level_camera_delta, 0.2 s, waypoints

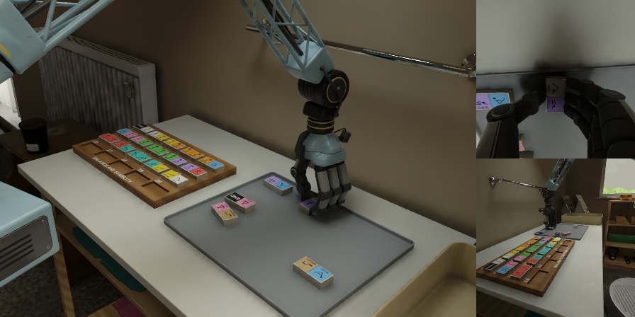R 190 573 957, 2 100 -3, 58 -3 -82, 35, tips 0 -31 176, 30 28 178, 0 28 178, -30 28 178. Camera 1365, 1 44 90, 100 -1 0

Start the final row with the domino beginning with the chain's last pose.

R500500500500500500483t500506499i500498500m500497500r500498500
